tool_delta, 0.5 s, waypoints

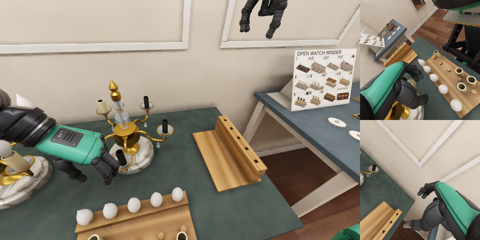R 206 55 446, 0 100 1, -44 -1 90, 66, tips 15 6 124, 24 87 125, 6 87 125, -10 40 66, -21 39 59. L -183 320 167, 0 100 -1, -100 -1 -6, 41, tips 15 -19 124, 24 -75 125, 7 -75 125, -10 -40 66, -21 -39 60. Base. Head -14 32. Camera 520, 2 65 76, 100 -4 0

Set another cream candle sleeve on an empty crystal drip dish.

R500500500500500500501t500500500i500500500m500500500r500500500l500500500 L577364565499500574501t500500500i500500500m500500500r500500500l500500500 B500500500
